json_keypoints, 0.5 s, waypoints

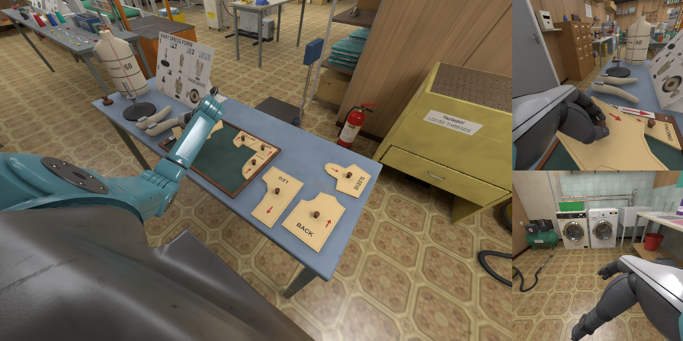R 294 -311 89, 64 -18 -75, -33 -94 -6, 96, tips 15 -12 123, 21 106 124, 4 106 125. L 467 614 100, 46 36 -81, 63 -78 1, 10, tips 15 -33 125, 21 -59 126, 4 -58 125. Base. Head 38 50. Camera 126 47 565, 50 39 -77, 61 -79 0
{"right": {"points": [217.2, -289.7, 178.7, 313.1, -256.7, 92.2, 274.6, -365.9, 85.5], "thumb": [15.0, -12.0, 123.1], "index": [21.2, 105.6, 124.3], "middle": [4.0, 106.3, 125.3]}, "left": {"points": [412.0, 571.5, 197.2, 476.7, 602.7, 99.9, 457.8, 626.2, 99.5], "thumb": [14.6, -33.1, 124.6], "index": [21.0, -58.7, 125.7], "middle": [3.7, -57.9, 125.2]}, "base": [0.0, 0.0, 0.000], "head": [0.657, 0.880]}

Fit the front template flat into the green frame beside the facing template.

{"right": {"points": [217.2, -289.8, 178.5, 313.0, -256.7, 92.0, 274.5, -365.9, 85.3]}, "left": {"points": [410.1, 599.0, 156.9, 454.5, 653.3, 59.0, 437.3, 663.5, 58.9], "thumb": [15.3, -40.0, 122.7], "index": [20.7, -54.0, 124.2], "middle": [4.0, -56.4, 124.6]}}
